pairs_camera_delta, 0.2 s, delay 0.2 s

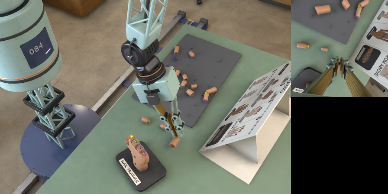R 110 118 1071, 37 77 52, 86 -8 -50, 7. Base. Camera 968, -5 -63 -78

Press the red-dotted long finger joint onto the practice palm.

position x=-11 y=-9 z=-13 rotation rx=-7.3 ry=+16.6 rz=+4.7 grip=-7
